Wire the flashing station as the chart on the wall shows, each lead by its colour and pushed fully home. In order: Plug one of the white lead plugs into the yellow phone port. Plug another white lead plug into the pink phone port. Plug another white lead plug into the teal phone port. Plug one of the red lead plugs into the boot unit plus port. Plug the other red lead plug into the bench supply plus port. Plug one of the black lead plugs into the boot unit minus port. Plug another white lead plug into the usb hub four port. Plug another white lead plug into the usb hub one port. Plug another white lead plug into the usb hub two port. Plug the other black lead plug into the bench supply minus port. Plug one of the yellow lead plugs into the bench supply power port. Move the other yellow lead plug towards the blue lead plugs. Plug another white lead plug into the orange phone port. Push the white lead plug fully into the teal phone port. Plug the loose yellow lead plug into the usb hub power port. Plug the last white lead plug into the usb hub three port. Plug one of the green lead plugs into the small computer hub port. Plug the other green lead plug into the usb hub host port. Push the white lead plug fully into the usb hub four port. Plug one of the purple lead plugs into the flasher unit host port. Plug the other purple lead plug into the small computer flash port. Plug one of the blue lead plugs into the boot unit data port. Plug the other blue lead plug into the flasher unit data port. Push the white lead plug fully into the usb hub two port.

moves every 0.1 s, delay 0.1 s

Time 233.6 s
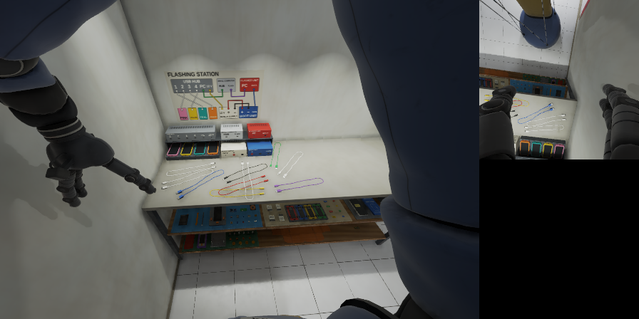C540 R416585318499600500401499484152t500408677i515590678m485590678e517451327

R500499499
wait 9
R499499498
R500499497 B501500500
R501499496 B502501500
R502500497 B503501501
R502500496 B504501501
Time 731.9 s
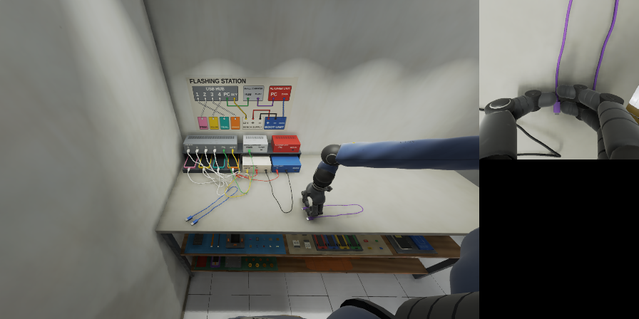C540 R592689371500600500520500402002t500485658i515505659m485513659e672553320

Rt500506497i500496498m500495498
Rt500503499i500498499m500496499
Ri500497499
Rt500501500i500499500m500497500
hold
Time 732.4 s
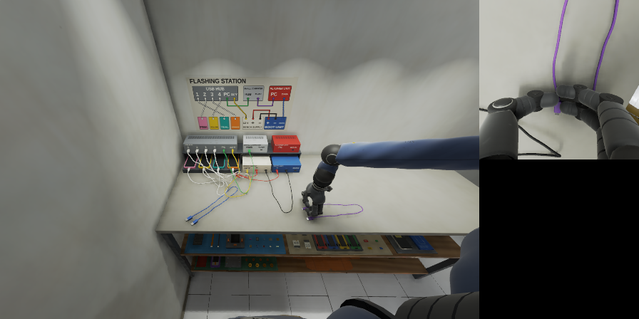C540 R592689371500600500520500402000t500488657i515505660m485512660e672553320

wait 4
R499498499
R499490499
R498481500500502500500t500503499i500498499
R495474506500510500500i500497498m500497498
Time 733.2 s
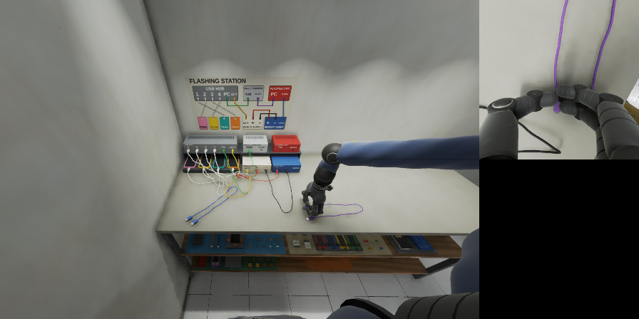C540 R592686371500600500519500402000t500487658i515505660m485511660e673553319

R491472512500518499500t500504498m500496498e494489508
R488473517499524499500i500496498e489488515
R486475521499528500500t500505497m500495498e489491515
R486477521500529500500i500496498e491492513
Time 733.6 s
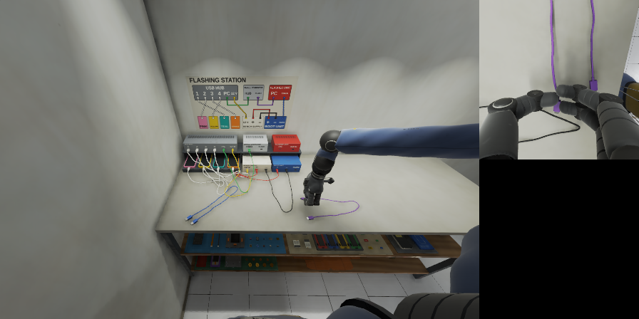C540 R589675378500600499490499401000t500487658i515504660m485511660e671548322

R487479521500529500500t500506497i500496498m500494497e489494514
R487478522499529500500e488493515
R486478524499529501500t500507496i500495497e486493516
R486479527500529501500t500508496m500493497
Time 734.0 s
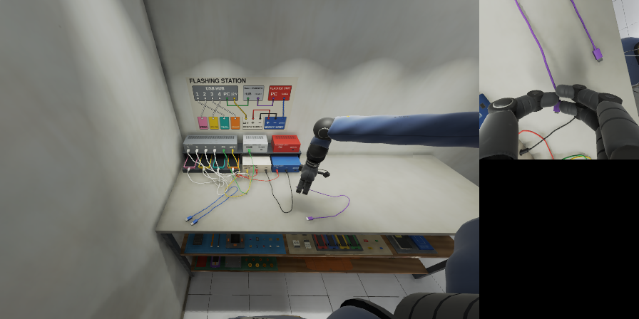C540 R583666388499600499447498415000t500487658i515503660m485511660e666544329

R485480530500528500500m500492496
R485483532500527500500t500509495i500494497e480493521
R484483536500527500500m500491495e479483521
R485484538501527501500t500509494i500493496e477484521
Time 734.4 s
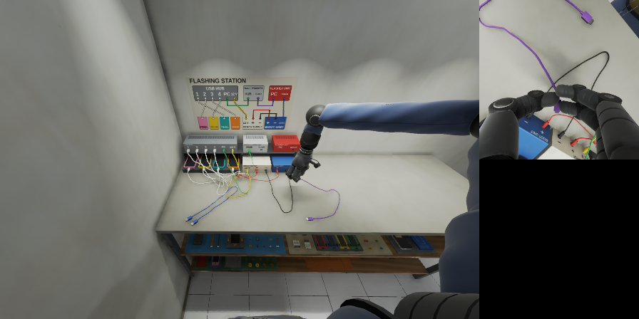C540 R577659402498600499417498445000t500488659i515503660m485511661e658541336

R485485539501526501500t500510494m500490495e477492521
R486488541501524500500e476499522
R487491544501522500500e472500524
R488495547501518500500
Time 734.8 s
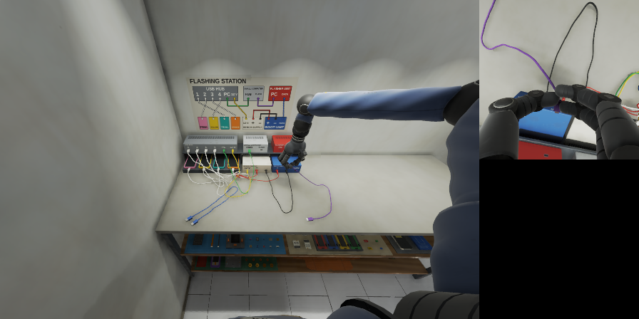C540 R571654420497600500402497481000t500488659i515503660m485511661e648536346

R490499547501513500500
R493503540501507500500
R496505531501503500500
R498503522
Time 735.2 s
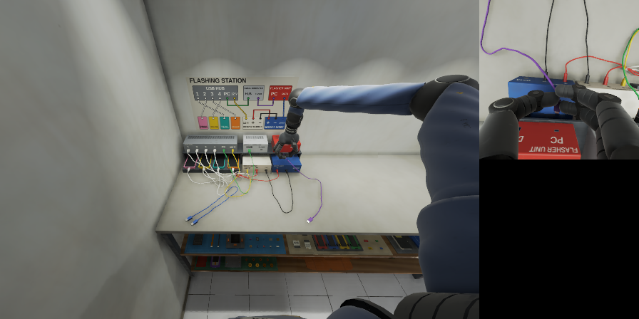C540 R567654439497600500400497498000t500488659i515503660m485512661e635537356

R499502513
R498501506
R499499501501500500500
hold
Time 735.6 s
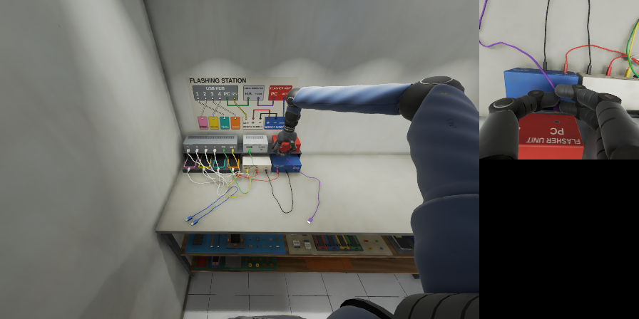C540 R567656445497600501400497498000t500488659i515503660m485512661e630538359

hold
hold
R498498501503500495500e491496505
R497498503506499490500
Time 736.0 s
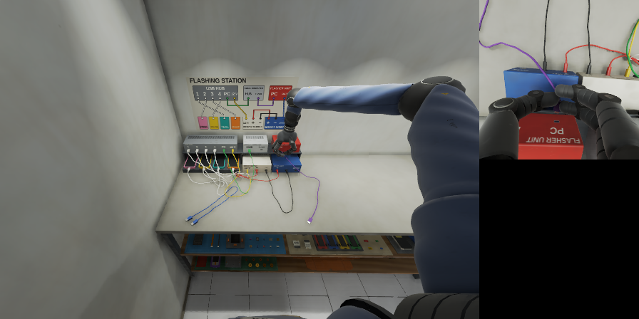C540 R567656445497600502400497498000t500488659i515503660m485511661e630538359

R496497504508499488500
R496498503507499489500
R498499503504499493500
R499500503502500497500
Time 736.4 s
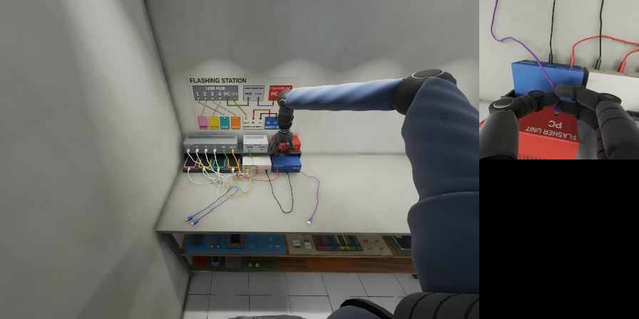C540 R567655448513599511401513497000t500488659i515502660m485511661e625535362

R500501503
R500501503
hold
hold
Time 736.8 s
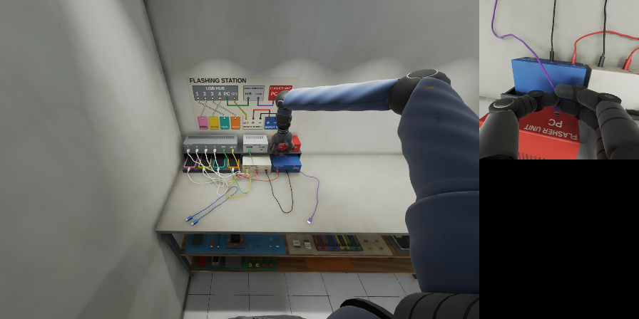C540 R567657449514598512401514497000t500488659i515503660m485511661e622535363

hold
hold
R499499501
R499500502
R499501502500499501500
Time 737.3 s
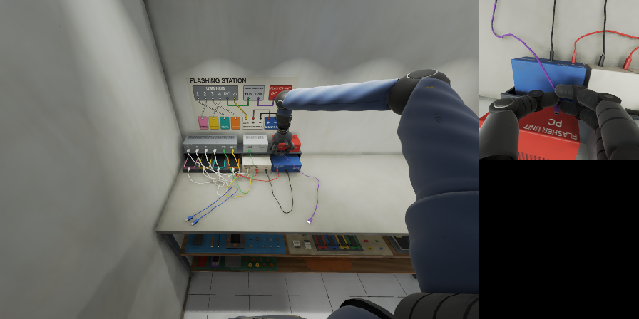C540 R567657450514598512401514497000t500488659i515502660m485511661e622535363

R499500502500499502500
R500499501500500502500
R500499500500500502500
R499499500500500502500
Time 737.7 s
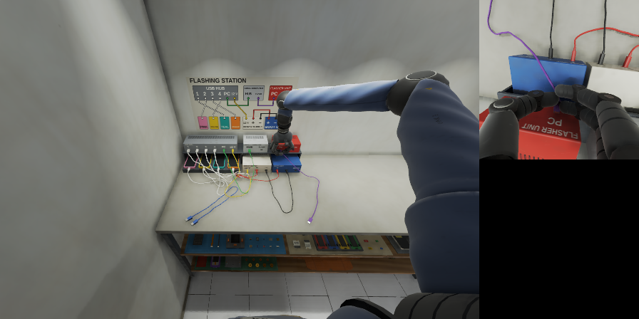C540 R567657451512599512401512497000t500488659i515502660m485511661e623536363

R499498500
hold
hold
R499498500500500498500
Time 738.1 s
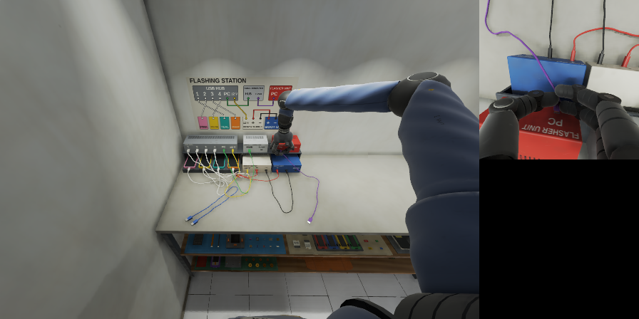C540 R567658451510599512401510497000t500488659i515502660m485511661e624537363

R498498499500500496500
R497498499500501495500
R498498499501501496500
R498498500501500497500
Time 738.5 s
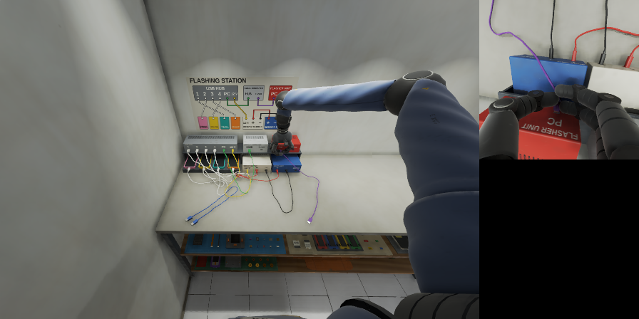C540 R567658451514598512401515497000t500488659i515502660m485511661e620536364

R499498501
hold
hold
hold
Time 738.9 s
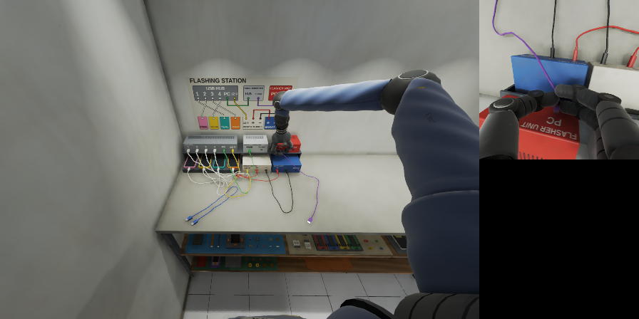C540 R567658452517598512402517497000t500488659i515502660m485511661e619536365

R499498502
R499498503
R499498504
R499498505
R499498506
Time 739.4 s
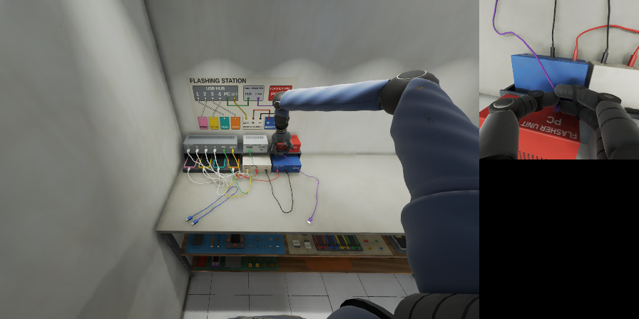C540 R567658453517598512402517497000t500488659i515502660m485511661e618536366

R499498506
R499498504500500500500
hold
hold
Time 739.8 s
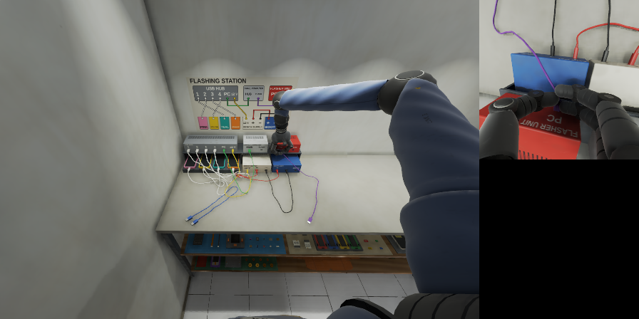C540 R567658454517598512402517497000t500488659i515502660m485511661e618537366

R499498502
R499498500
Rt500505496i500499498m500494496
Rt500497498i500510500m500503498
Rt500491500i500517501m500508499
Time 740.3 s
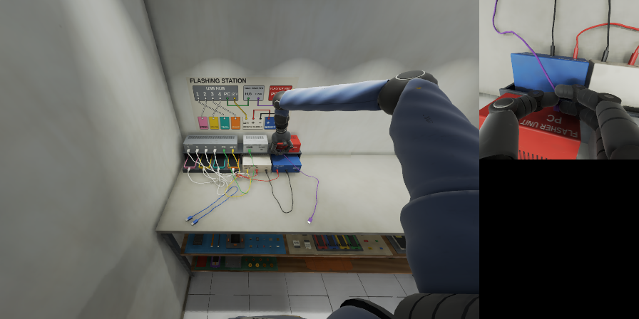C540 R567658453517598512402517497000t500488659i515502659m485511661e618536366

R498497500t500490500i500517501m500509500
Rt500490502i500510501
Rt500493502
Rt500498501m500501500
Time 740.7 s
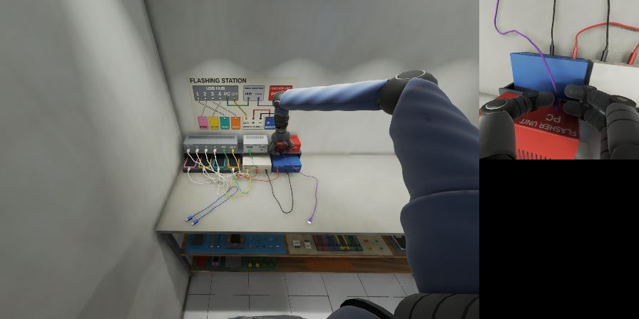C540 R566657453517598512402517497018t500479658i515519660m485519660e618536366

Rt500501500
Rt500502500
hold
Rt500501500
hold
R499497498e498500501
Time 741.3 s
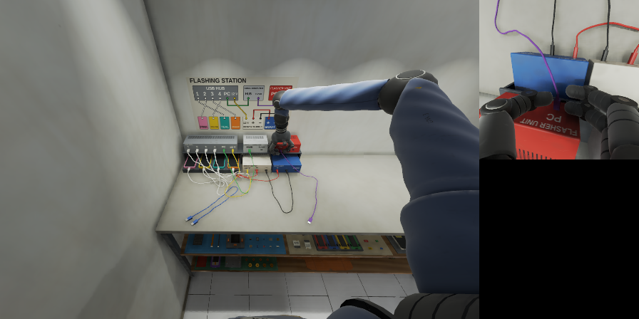C540 R566657453517598512402517497019t500478659i515520660m485520660e618536366

R499487495e500493499
R499477488e502481496
R500477472e511476490
R501484457e521482485
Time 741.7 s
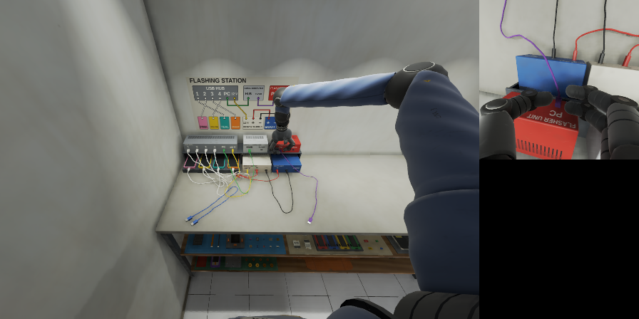C540 R566652449517598512402517497019t500478659i515520660m485520660e619531364

R501494446499499500500
R502501442499496500500t500496500i500504500m500504500
R504504443498487501500t500495500i500505500m500505500e536503477
R507506445497477501500e539503473
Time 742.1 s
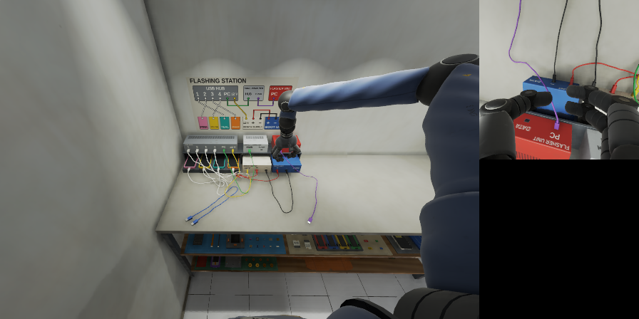C540 R567650427516598514402517492023t500476659i515522660m485522660e631526356

R510507452497468501500e541506470
R511508460496463502500e540509469
R512508465496461502500e535508470
R512508467496460501500
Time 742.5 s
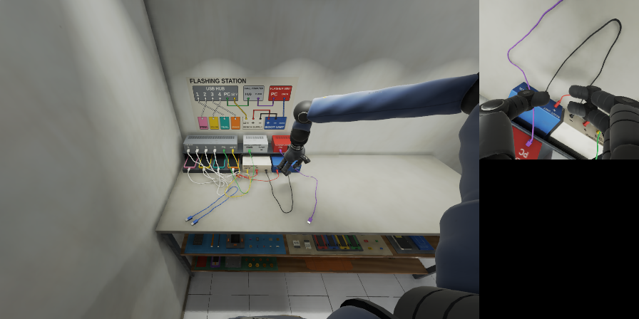C540 R572654408507599515417514445029t500473659i515525660m485525660e648527344

R512507467496460500500
R511508467496460500500e528517473
R511508468496461500500e526521474
R512508468496461499500
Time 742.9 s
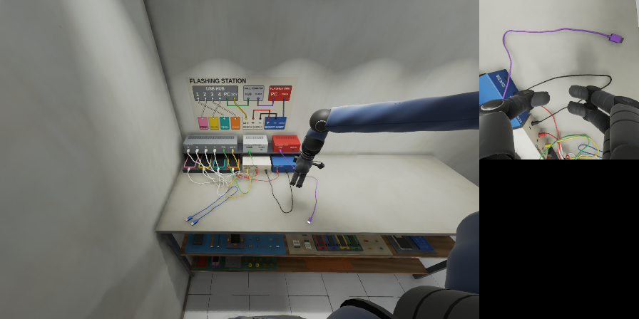C540 R577658393498599511464510407029t500473659i515525660m485525660e661532332

R512508467496460498500
R511508467497460498500
R511511466497461498500
R513515466497462497500e511506486
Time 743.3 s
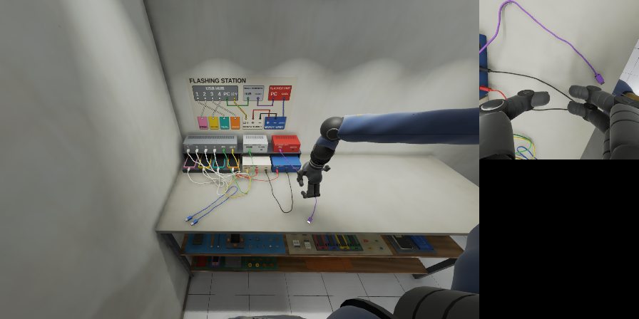C540 R582662379496600505524506403029t500473659i515525660m485525660e669537323

R514520467498465497500e510507487
R514523469499470497500e512513485
R513524471499476498500e513521483
R511522477499482498500e512520485
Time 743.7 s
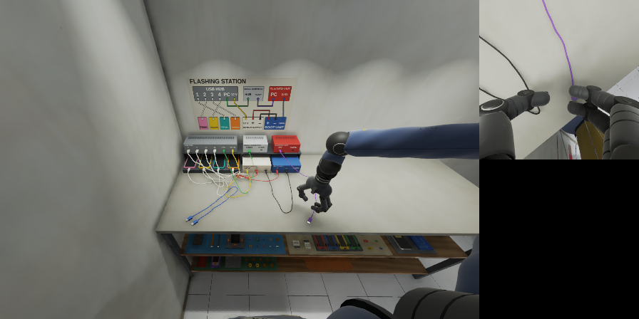C540 R589672365499600501568502427029t500473659i515525660m485525660e674541317

R508516483500487499500
R505511488500491499500
R502505493500495499500
hold
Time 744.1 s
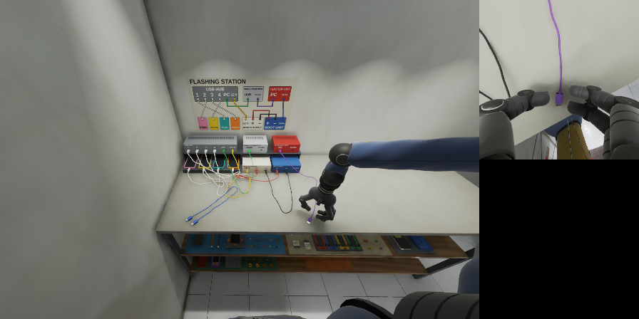C540 R592680359500600500580500440029t500473659i515525660m485525660e677548313

hold
hold
R499505497t500503499i500499499m500499499e502510497
R498512496t500507498i500497499m500497499
R498516496t500503500i500499500m500499500
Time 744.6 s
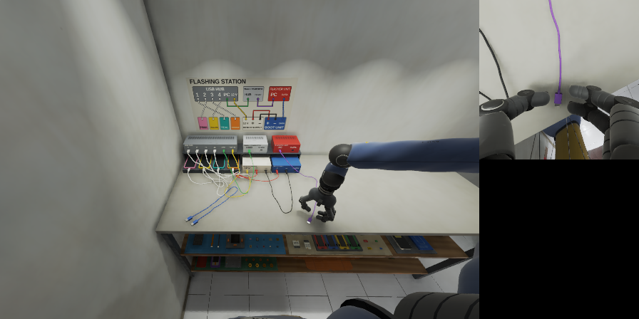C540 R592680358501600500581500441028t500474659i515525660m485525660e677549313

R498516497t500504499i500497499m500497499
R498514497t500506497i500495498m500495498
R499509499t500508496i500493497m500493497
Rt500497501i500500501m500500501
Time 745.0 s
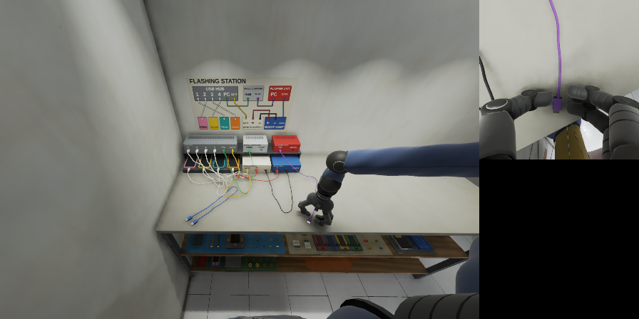C540 R592688357501600500581500441018t500480657i515521659m485522659e676552315

R499500499t500494503
hold
Rt500503501i500496501m500496501
Rt500505501m500496501
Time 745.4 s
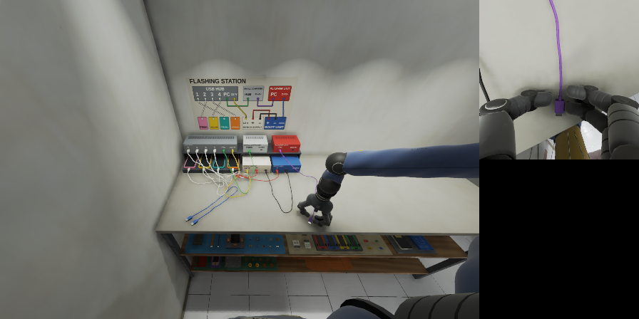C540 R592689357501600500581500441020t500478658i515521660m485521659e676553315

Rt500505500m500496500
Rt500504500i500495500m500495500
Rt500503500i500495500m500495500
Rt500498500i500495500m500501500
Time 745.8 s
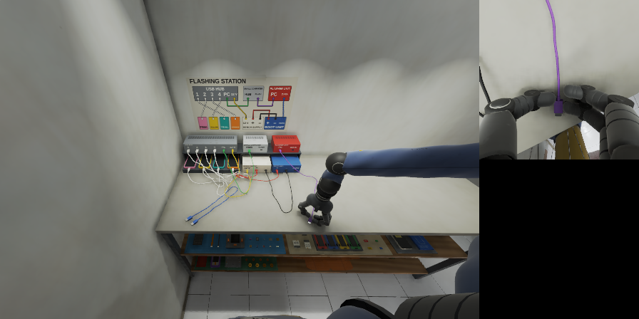C540 R592689357501600500581500441010t500483659i515516660m485517660e676553315

Ri500495500m500501500
Ri500495500
Rt500502499i500499499m500499499
Rt500506498i500498498m500495498
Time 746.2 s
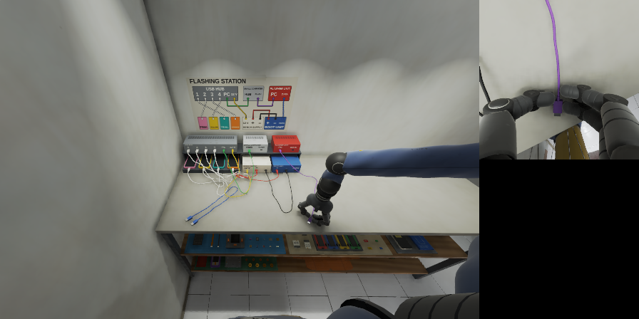C540 R592689357500600500581500441008t500482658i515509660m485516660e676553315

Rt500510496i500496497m500492497
Rt500509496i500495497m500492497
Rt500509495i500494497m500492497
Rt500509495m500491497
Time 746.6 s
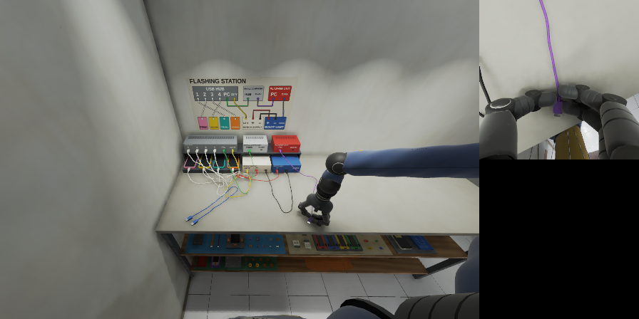C540 R592689357500600500581500441004t500485658i515507658m485515659e676553315

Rt500510495i500495498
hold
R499499499500500500500t500510494i500495498m500491497
hold
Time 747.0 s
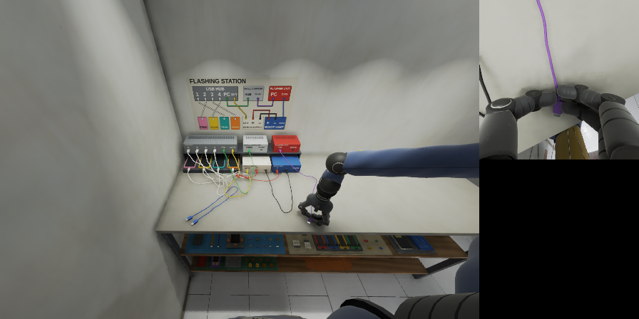C540 R592689357500600500581500441002t500485659i515506659m485514659e676553315

hold
hold
R499490499
R497480499500502500500
R487475499500509500500
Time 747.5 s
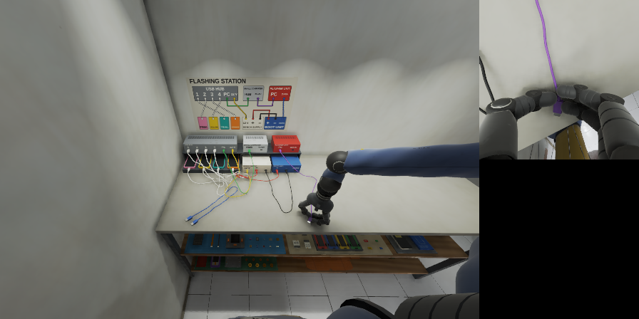C540 R591686357500600500580500441002t500485659i515505658m485514660e676552314

R475475500501516500500
R465478502501522501500
R459481502501526501500
R458482502501528501500
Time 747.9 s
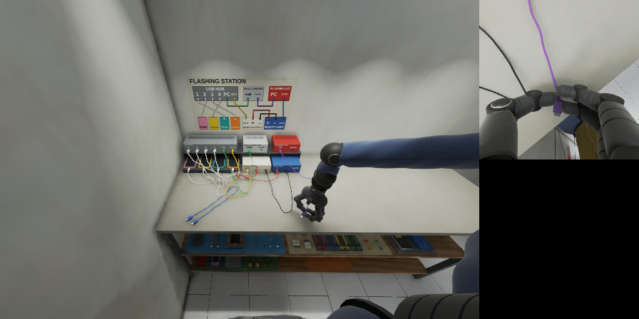C540 R580677358499600502561502421002t500485659i515505658m485514660e673549319

R458482503502529501500e475490532
R459482504502529500500
R461482506501529500500
R463483509501530501500
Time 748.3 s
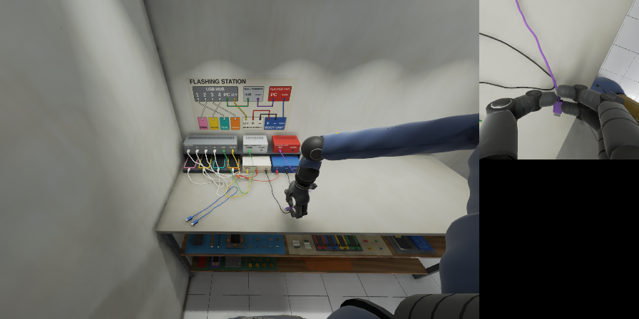C540 R562670360500600505522505403002t500485659i515505658m485514660e661546335

R466484513502531501500e470491527
R469485516502531500500e468489527
R471485518502530499500e465481527
R473485519502530499500e466474524
